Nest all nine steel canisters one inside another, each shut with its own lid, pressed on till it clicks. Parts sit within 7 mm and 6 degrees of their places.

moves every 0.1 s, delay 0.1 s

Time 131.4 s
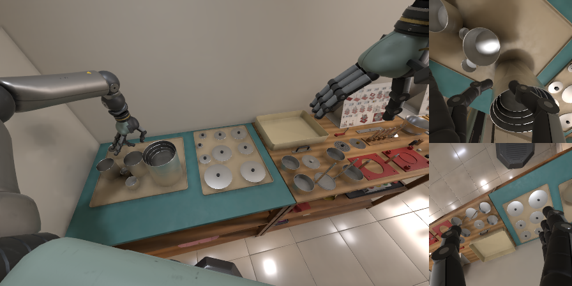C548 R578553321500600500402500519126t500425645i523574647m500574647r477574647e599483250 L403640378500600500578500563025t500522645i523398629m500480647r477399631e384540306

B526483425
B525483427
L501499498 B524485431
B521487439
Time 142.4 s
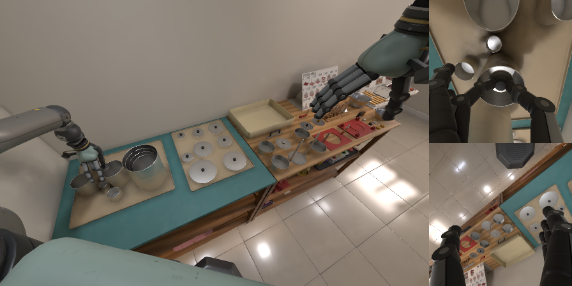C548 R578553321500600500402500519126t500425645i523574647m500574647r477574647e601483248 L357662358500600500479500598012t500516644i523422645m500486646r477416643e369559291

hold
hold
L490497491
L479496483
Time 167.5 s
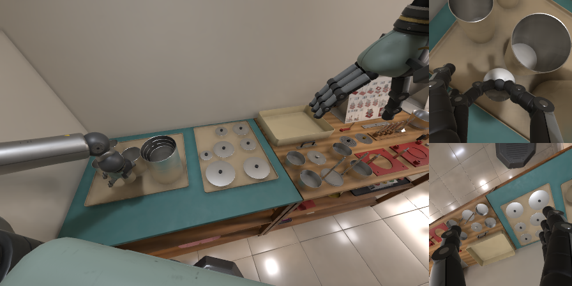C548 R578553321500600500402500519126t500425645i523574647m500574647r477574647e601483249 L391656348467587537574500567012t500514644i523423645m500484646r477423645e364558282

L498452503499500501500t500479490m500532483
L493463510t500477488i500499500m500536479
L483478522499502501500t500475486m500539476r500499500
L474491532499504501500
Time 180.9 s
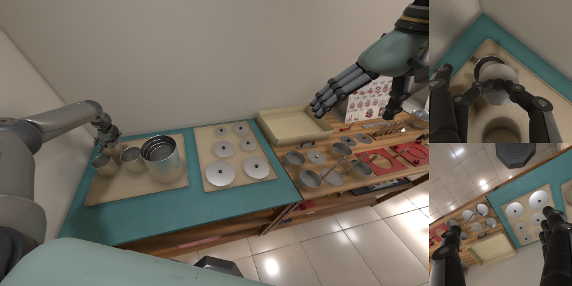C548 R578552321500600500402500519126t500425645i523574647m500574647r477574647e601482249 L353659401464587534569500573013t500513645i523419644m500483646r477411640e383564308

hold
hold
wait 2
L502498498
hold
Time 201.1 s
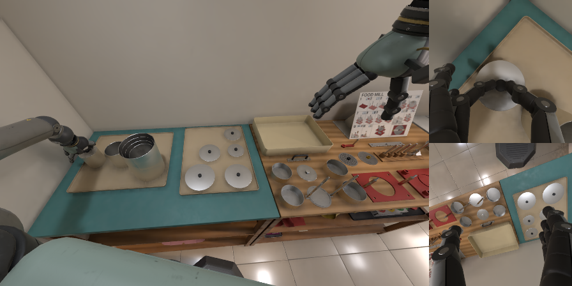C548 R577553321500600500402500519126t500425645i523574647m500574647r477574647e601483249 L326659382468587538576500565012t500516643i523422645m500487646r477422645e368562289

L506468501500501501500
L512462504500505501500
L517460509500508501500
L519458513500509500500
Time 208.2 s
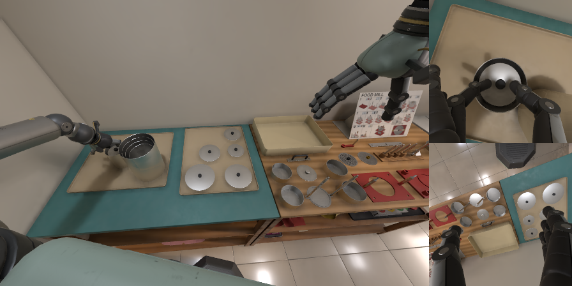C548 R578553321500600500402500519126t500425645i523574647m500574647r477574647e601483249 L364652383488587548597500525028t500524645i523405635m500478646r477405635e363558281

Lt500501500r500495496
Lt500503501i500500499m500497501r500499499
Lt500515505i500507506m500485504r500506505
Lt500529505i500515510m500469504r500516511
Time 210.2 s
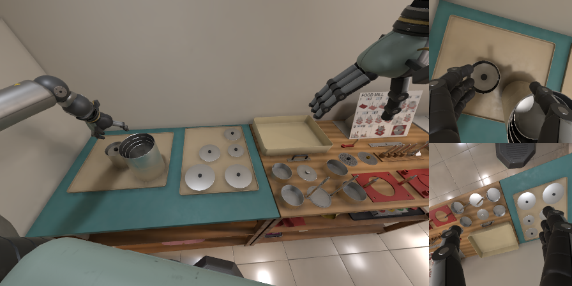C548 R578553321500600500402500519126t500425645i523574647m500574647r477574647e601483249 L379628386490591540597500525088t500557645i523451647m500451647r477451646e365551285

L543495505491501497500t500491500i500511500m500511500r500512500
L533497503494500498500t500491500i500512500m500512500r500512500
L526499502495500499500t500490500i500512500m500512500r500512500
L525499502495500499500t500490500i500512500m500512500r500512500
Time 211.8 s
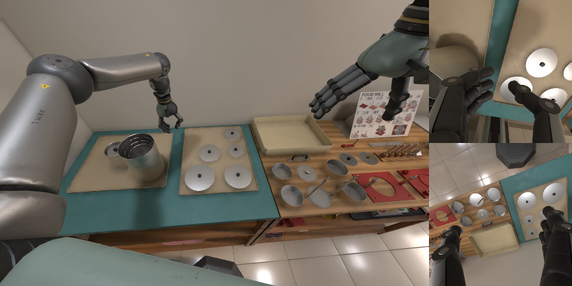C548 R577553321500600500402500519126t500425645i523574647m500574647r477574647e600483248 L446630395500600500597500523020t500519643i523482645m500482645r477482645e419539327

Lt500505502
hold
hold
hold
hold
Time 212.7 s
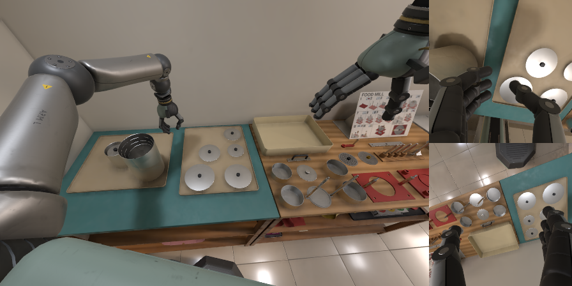C548 R577553321500600500402500519126t500425645i523574647m500574647r477574647e601483249 L446630395500600500597500523028t500524645i523478646m500478646r477478646e419539328

hold
B501498496
B504492484
B509484467
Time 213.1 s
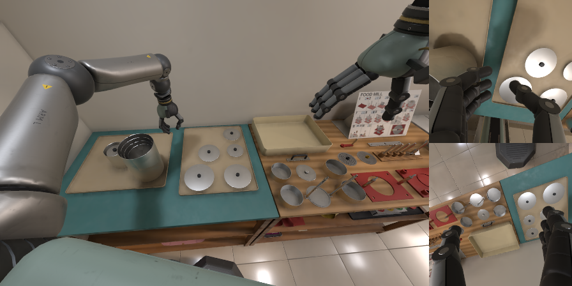C548 R577552321500600500402501519126t500425645i523574647m500574647r477574647e601483249 L446630395500600500597500523028t500524645i523478646m500478646r477478646e419539327

B512477451
B514472441
B516469436
B516469438
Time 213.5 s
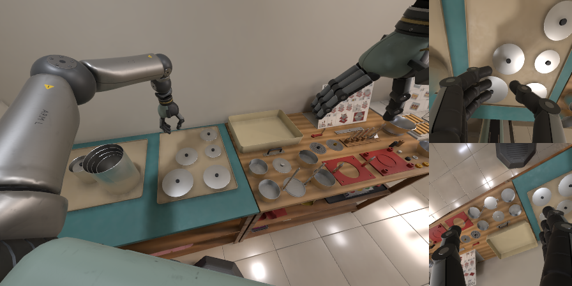C548 R578553321500600500402500519126t500425645i523574647m500574647r477574647e599483250 L447631395500600500597500523028t500524645i523478646m500478646r477478646e417539325

B514472442
B510478454
B507486468
B503494486
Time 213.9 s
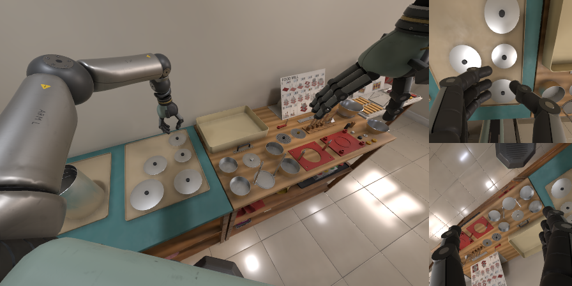C548 R577553320500600500402500519126t500425645i523574647m500574647r477574647e598483248 L445630394499600500597501523028t500524645i523478646m500478646r477478646e415539326

hold
hold
hold
hold
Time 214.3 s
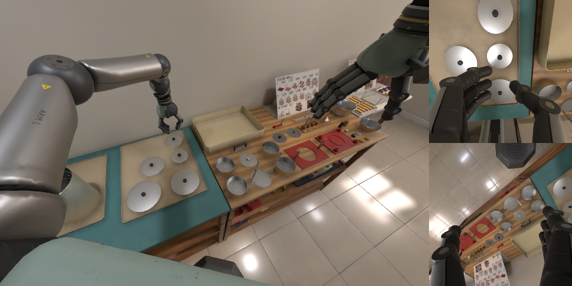C548 R577552321500600500402500519126t500425645i523574647m500574647r477574647e601483249 L446630395500600500597500523028t500524645i523478646m500478646r477478646e420539328

hold
hold
hold
hold
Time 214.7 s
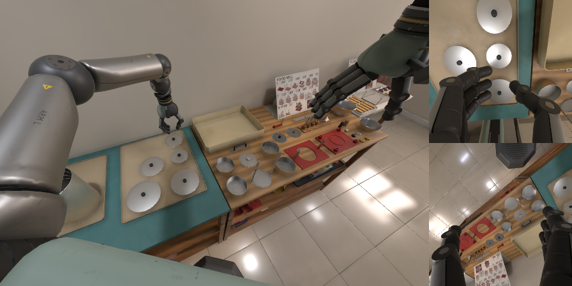C548 R577553321500600500402500519126t500425645i523574647m500574647r477574647e600483249 L446630395500600500597500523028t500524645i523478646m500478646r477478646e419539327

hold
L500512499
L502526499
L503536499
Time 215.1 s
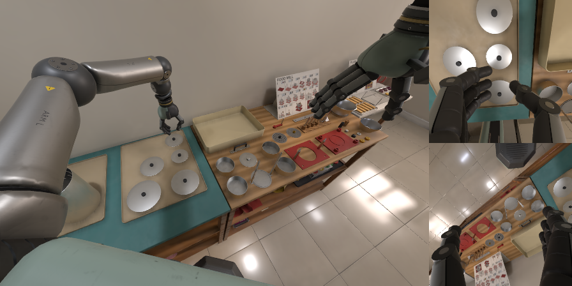C548 R577553321500600500402500519126t500425645i523574647m500574647r477574647e601483249 L446634395500600500597500523028t500524645i523478646m500478646r477478646e420540328

R501500499 L503541500
L502543500
L502544500
L502541499501501499500
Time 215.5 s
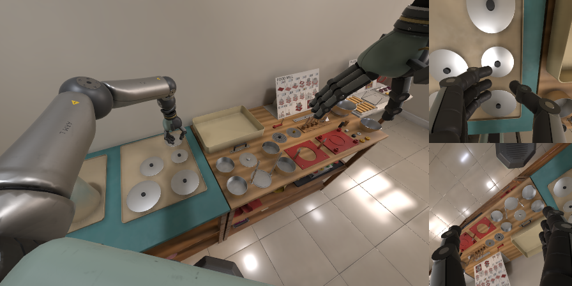C548 R577553321500600500402500519126t500425645i523574647m500574647r477574647e601483248 L447653396500600500597501523028t500524645i523478646m500478646r477478646e423551330

L502540499
L501533499
L501523499
L501511499
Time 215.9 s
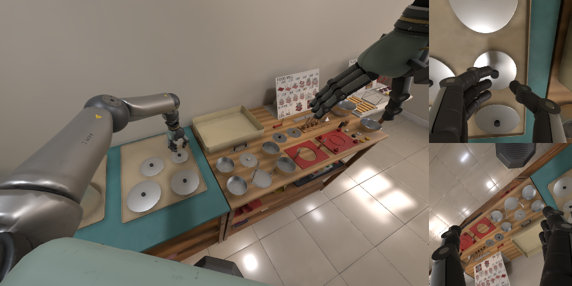C548 R577553321500600500402500519126t500425645i523574647m500574647r477574647e601483248 L448669396500600500598500522028t500524645i523478646m500478646r477478646e429562330

L501502498500500500500
L500498498
hold
L499500498
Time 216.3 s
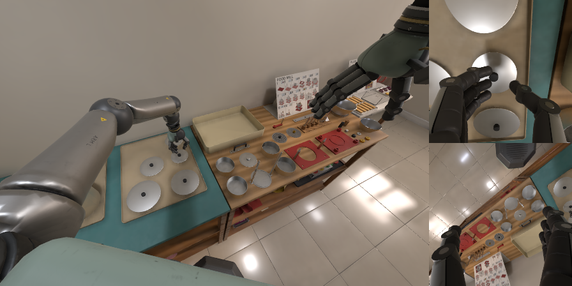C548 R577553321500600500402500519126t500425645i523574647m500574647r477574647e601483248 L448671396500600500598500522028t500524645i523478646m500478646r477478646e431565330

L494508496
L489516493
L490519494
L496516497
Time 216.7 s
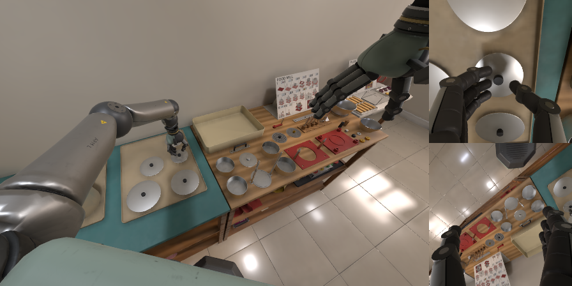C548 R577553321500600500402500519126t500425645i523574647m500574647r477574647e601483248 L445676395500600500598500522028t500524645i523478646m500478646r477478646e429567330

L500513498
L500509498
hold
L500500498t500499500i500501500m500501500r500501500
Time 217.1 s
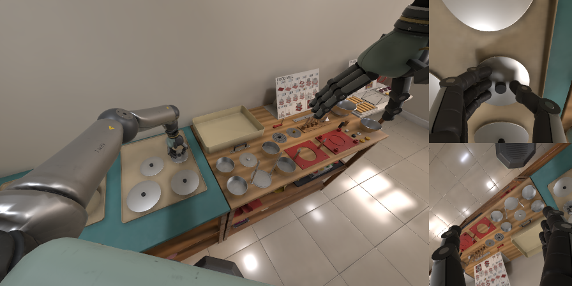C548 R577553321500600500402500519126t500425645i523574647m500574647r477574647e601483248 L444681395500600500598500522028t500524645i523478646m500478646r477478646e432572329

L500500498t500496500i500504500m500504500r500504500
L499501498
Lt500496500m500504500r500504500
Lt500496500i500504500m500504500r500504500
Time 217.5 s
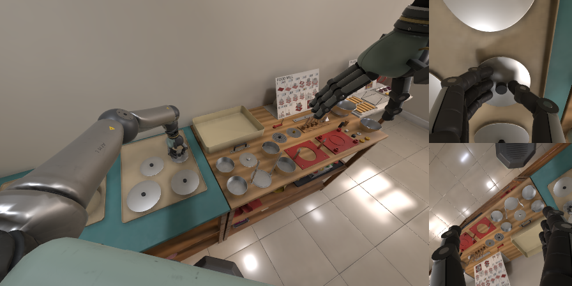C548 R577553321500600500402500519126t500425645i523574647m500574647r477574647e601483249 L444681395500600500598500522022t500521645i523481646m500481646r477481646e432572329

Lt500496500r500504500
L501501498t500496500m500504500r500504500
Lt500496500i500504500m500504500r500504500
Lt500496500m500504500r500504500
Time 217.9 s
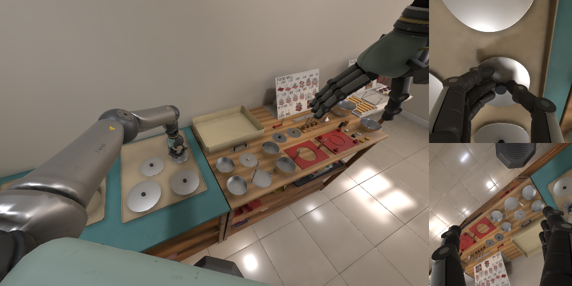C548 R577553321500600500402500519126t500425645i523574647m500574647r477574647e601483249 L445681396500600500598500522014t500517645i523482646m500485646r477486646e432572329

Lt500495500i500504500m500501500r500504500
Li500504500m500499500r500504500
Lt500499500i500504500r500504500
Li500504500r500504500
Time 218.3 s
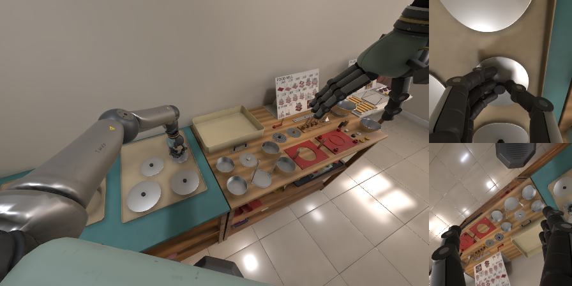C548 R577553321500600500402500519126t500425645i523574647m500574647r477574647e601483249 L445681396501600500598499522013t500515645i523486646m500485647r477490646e432572329

L498502497i500504500r500499500
Li500504500r500499500
L498500497i500504500
L499492498i500504500
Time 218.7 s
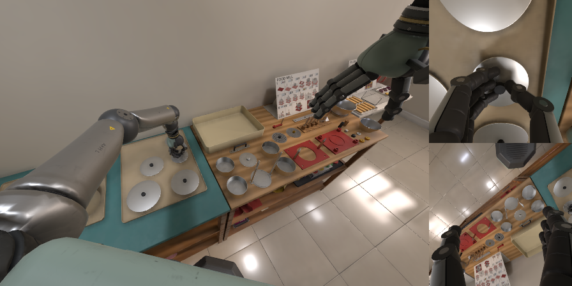C548 R577553321500600500402500519126t500425645i523574647m500574647r477574647e601483249 L445681396501600500598499522013t500516645i523491646m500485646r477490647e432572329

L499482498i500504500
L497475498500499501500t500490496i500503498m500505498r500505498
L492474495500498500500t500480490i500508495m500511496r500511495
L484466493500496500500t500473485i500512494m500514494r500515493
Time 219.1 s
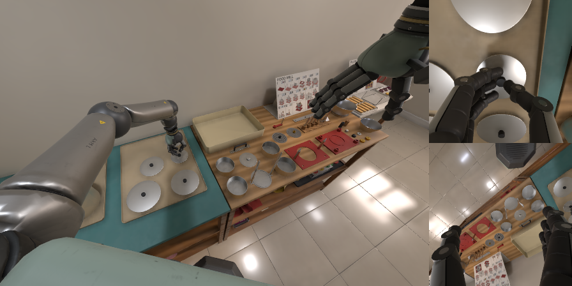C548 R577553321500600500402500519126t500425645i523574647m500574647r477574647e601483248 L444674395500600500597500523006t500511644i523496645m500487645r477493646e429567329

L477458491500494500500t500504503i500499502m500498502r500499502
L475454491500493500500t500506505m500501502r500496504
L475453490499493500500t500505505i500494504
L475452490499493500500m500504501
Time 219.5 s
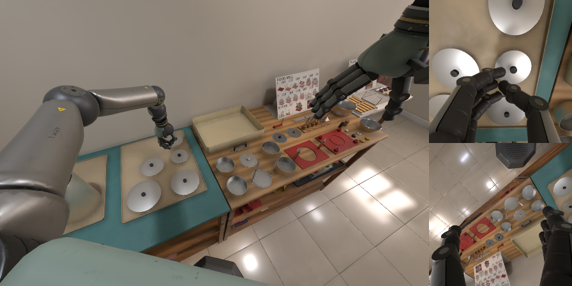C548 R577553321500600500402500519126t500425645i523574647m500574647r477574647e601483248 L434656392500600501595500532000t500507643i523498645m500489646r477496646e414555327

L475453491500493500500t500499501m500505500
L475454491500493500500m500505500
L475455491499494500500t500491496i500505498m500505497r500505498
L480463492499496500500t500487493i500506497m500507496r500507497
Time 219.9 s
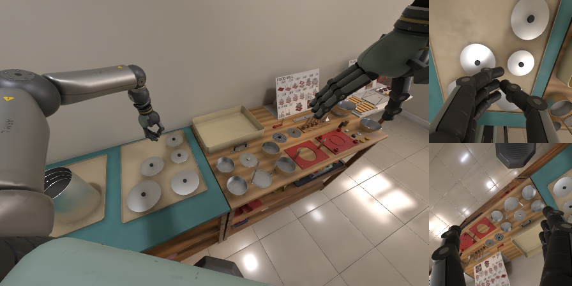C548 R577553321500600500402500519126t500425645i523574647m500574647r477574647e601483249 L423636388500600501591499542000t500507645i523496646m500492647r477496646e401543321

L486473494t500494497i500502499m500504498r500503499
L493485496t500499500i500498501m500503499r500498501
L498494498t500501500m500503499
hold
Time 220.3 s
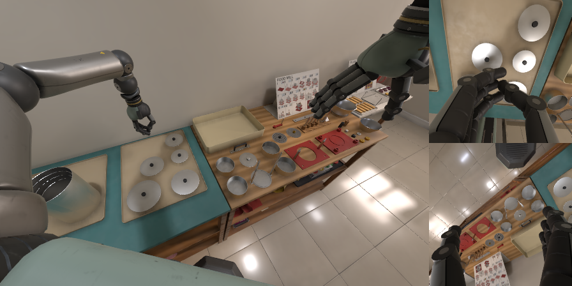C548 R577553321500600500402500519126t500425645i523574647m500574647r477574647e601483249 L417626387501600500590499544000t500505644i523499645m500491647r477499645e397538317

hold
hold
Lt500498500m500503499
L501499498
hold
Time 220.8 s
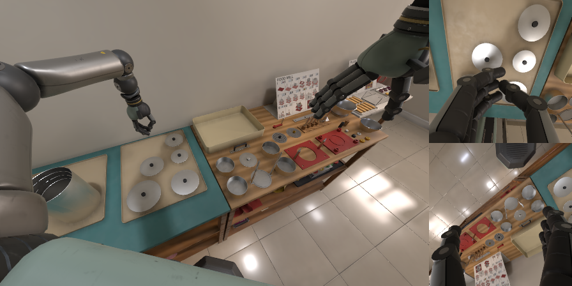C548 R577553321500600500402500519126t500425645i523574647m500574647r477574647e601483249 L417626387500600500590500544000t500506644i523498646m500491647r477498646e397538317

hold
L508511500t500499499
L515523502t500504500i500495501m500499499r500495501
L520531504500501500500t500512500i500486501m500492499r500486501
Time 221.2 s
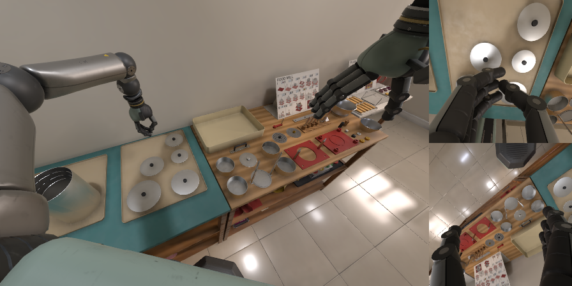C548 R577553321500600500402500519126t500425645i523574647m500574647r477574647e601483249 L420630387500600500590500544000t500506644i523498646m500491647r477498646e398539318

L523536506500502500500t500517501i500484501m500489500r500484501
L523538505t500515500i500484500m500488500r500485500
L524538505501502500500t500510500i500490500
L523537505t500505500m500496500
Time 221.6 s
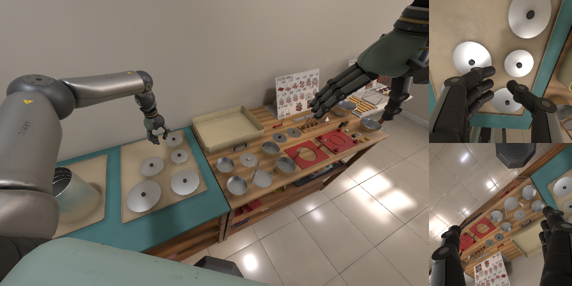C548 R577553321500600500402500519126t500425645i523574647m500574647r477574647e601483249 L429646390500600499591500542023t500521645i523481646m500480646r477481647e405547323

L523538504501501500500
L523537504500501500500
L522536505500502500500
L518530504
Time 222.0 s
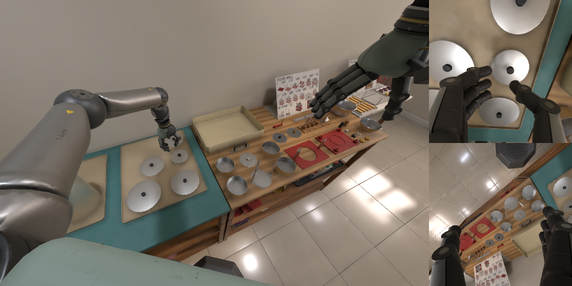C548 R577553321500600500402500519126t500425645i523574647m500574647r477574647e601483249 L439663393500600499592500540029t500524645i523478647m500478646r477478646e417557328

L513521501
L506509500
hold
L499499498
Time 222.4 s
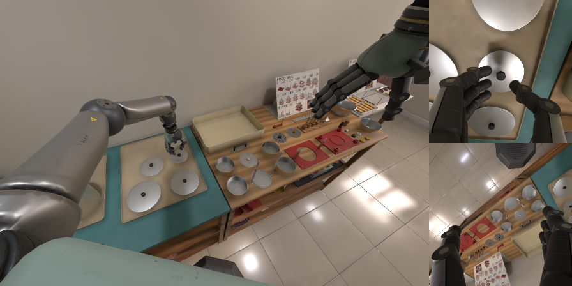C548 R577553321500600500402500519126t500425645i523574647m500574647r477574647e601483248 L444671394500600500592500539029t500524645i523478647m500478646r477478646e425565329

hold
hold
hold
L501513499
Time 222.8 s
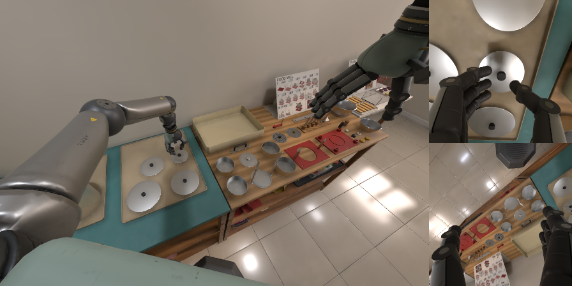C548 R577553321500600500402500519126t500425645i523574647m500574647r477574647e601483249 L444671394500600500592500539029t500524645i523478647m500478646r477478646e425565329

L501526499
L502526499
L501516499
L500508498
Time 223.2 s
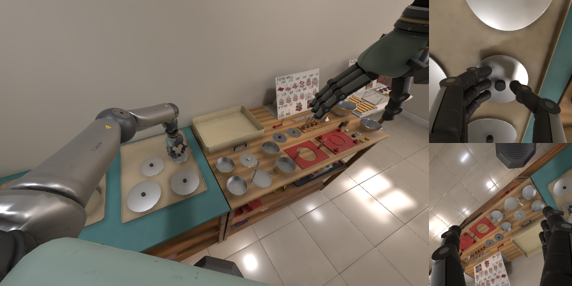C548 R577553321500600500402500519126t500425645i523574647m500574647r477574647e601483248 L444680395500600500592500539029t500524645i523478647m500478646r477478646e431572329

Lt500498500i500502500m500501500r500501500
L499501497t500495500i500504500m500505500r500505500
L499502498
L500502498t500495500i500504500m500505500r500505500
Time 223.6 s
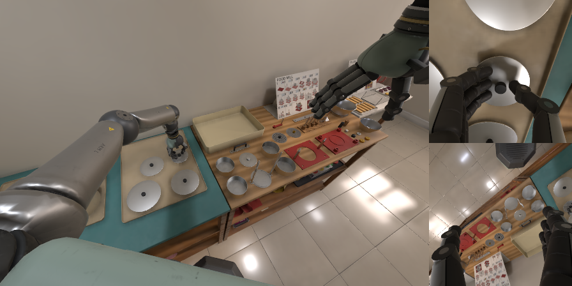C548 R577553321500600500402500519126t500425645i523574647m500574647r477574647e601483249 L444681395500600500592500539025t500522645i523479646m500479647r477480646e432573329

L500502498500501500500t500495500i500504500m500505500r500505500
Lt500495500i500504500r500505500
L500503497t500494500i500504500m500505500r500505500
Lt500494500i500504500m500506500r500505500
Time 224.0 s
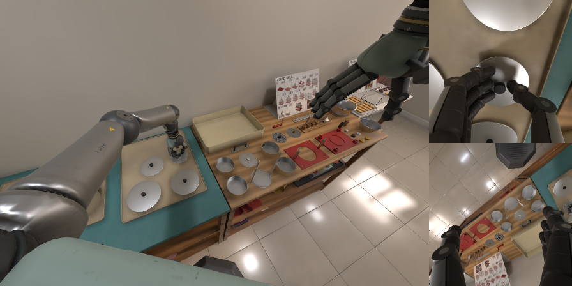C548 R577553321500600500402500519126t500425645i523574647m500574647r477574647e600483249 L444681395500600500592500538019t500519645i523484646m500482647r477486647e432573329

Lt500494500i500504500r500505500
Lt500493499i500504500m500506499r500505500
Lt500493499i500504500m500507499r500505500
L499505497t500493499i500504500m500502499r500501500
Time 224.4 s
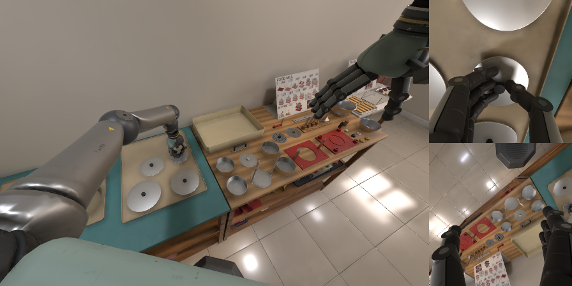C548 R577553321500600500402500519126t500425645i523574647m500574647r477574647e601483249 L445681396500600500593500538013t500515646i523488646m500484647r477491647e432573329

L499507497t500498499i500505500
Li500505500
Li500505500m500501499
Lt500488495i500503498m500506498r500506498
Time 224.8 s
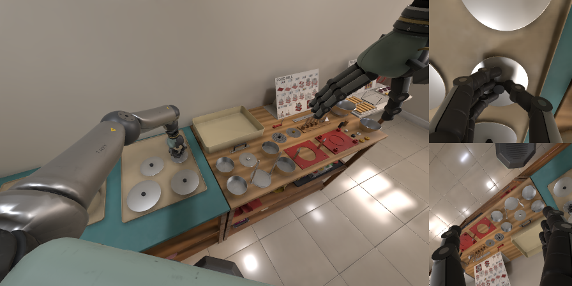C548 R577553321500600500402500519126t500425645i523574647m500574647r477574647e600483250 L444681396500600501592500538013t500514645i523494647m500484647r477491647e433574330

Lt500478490i500507496m500511497r500511496
Lt500471484i500511493m500516494r500515493
L499502497i500508495
L499497497t500475486i500504498m500517494r500512494
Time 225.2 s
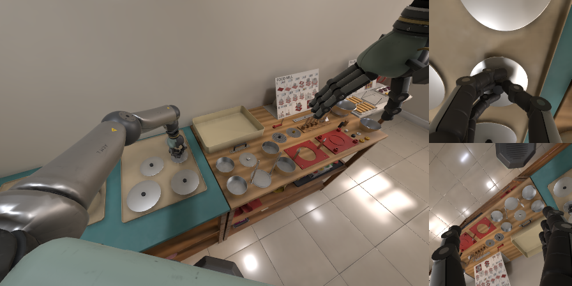C548 R577553321500600500402500519126t500425645i523574647m500574647r477574647e600483249 L445681396500600500593500538009t500510644i523503641m500484646r477494646e433574329

L499490498
L499482498t500480489i500499501m500517494r500511495
L494473496t500488494i500496502r500501500
L488465494500499500500t500492496i500498502m500513496r500499502
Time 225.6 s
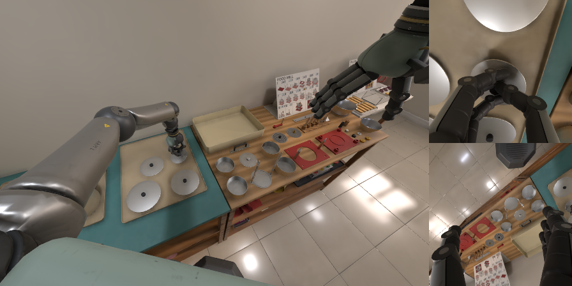C548 R577553321500600500402500519126t500425645i523574647m500574647r477574647e601483248 L445676395500600500593500538000t500498638i523504641m500487646r477505641e431570329

L481460492500498500500t500493496i500501500m500511496r500501500
L478456491t500490494i500504499m500513495r500505498
L476456491500499500500t500488493i500505498m500515494r500506497
L476455492500498500500t500488493m500516494
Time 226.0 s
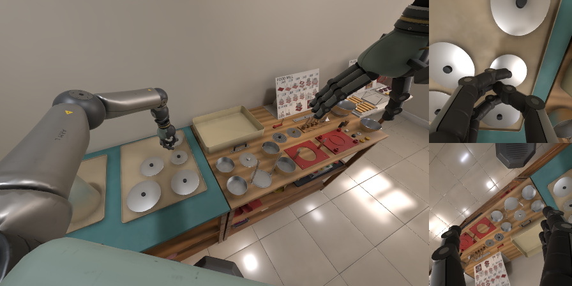C548 R577553321500600500402500519126t500425645i523574647m500574647r477574647e601483248 L436659392500600501592500540000t500496638i523505641m500487646r477505641e416558328

L476455491i500503499r500503499
L481464492499499500500
L491482495t500495497i500498502m500514495r500498502
Lt500501500i500495503m500510497r500495503
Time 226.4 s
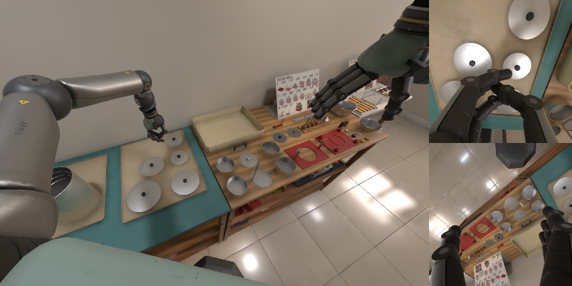C548 R577553321500600500402500519126t500425645i523574647m500574647r477574647e601483249 L427643390500600501591500542000t500495638i523508640m500486647r477509640e404547323

Lt500506503i500492504m500507498r500492504
L503503499t500508504i500493504m500505499r500492504
L508512500t500513503i500489503m500500499r500488503
L515524501t500520503i500482502m500492500r500483502
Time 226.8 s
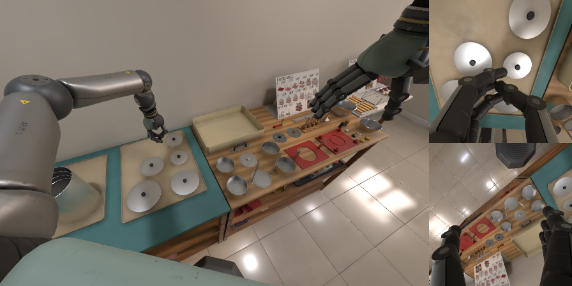C548 R577553321500600500402500519126t500425645i523574647m500574647r477574647e601483249 L428644390500600500591500542000t500501641i523500645m500487647r477501645e404547323

L521533502500499500500t500522503i500484501m500488501r500480502
L524538503t500517502i500484501m500490501r500484501
L525540503t500510501m500495500
L522537502
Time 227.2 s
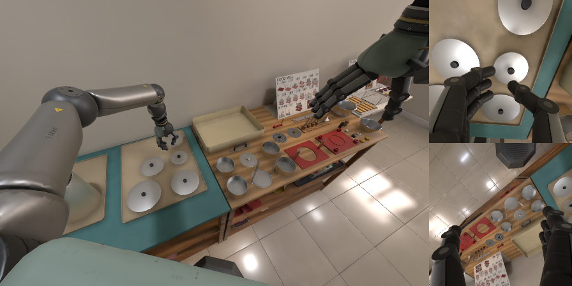C548 R577553321500600500402500519126t500425645i523574647m500574647r477574647e601483249 L437659391500600499590500543028t500522644i523481647m500477648r477480647e413555327

L517528501501499500500t500501500i500498500
L512519500
L506508499t500499501m500501500
hold
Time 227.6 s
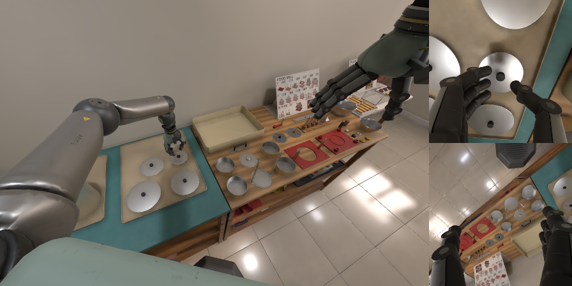C548 R577553321500600500402500519126t500425645i523574647m500574647r477574647e601483248 L444671392500600500590500543031t500525644i523478647m500476647r477478647e422564329

hold
hold
hold
hold
L499499499
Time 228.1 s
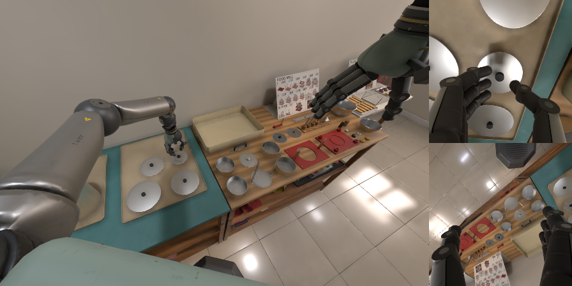C548 R577553321500600500402500519126t500425645i523574647m500574647r477574647e601483249 L444671393500600500590500543029t500524645i523478647m500477647r477478647e423564329

hold
hold
L499513497
L499526497
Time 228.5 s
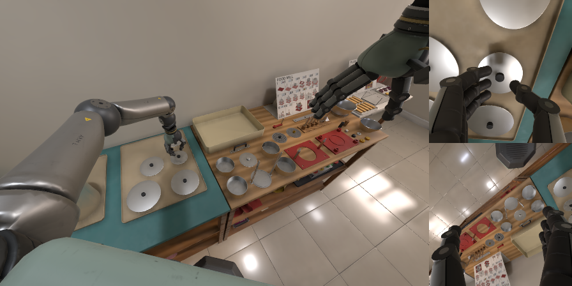C548 R577553321500600500402500519126t500425645i523574647m500574647r477574647e601483249 L444671393500600500590500543029t500524645i523478647m500477647r477478647e423565329

L500525498
L500516499500500500500
L500508498
Lt500497500i500502500m500503500r500502500
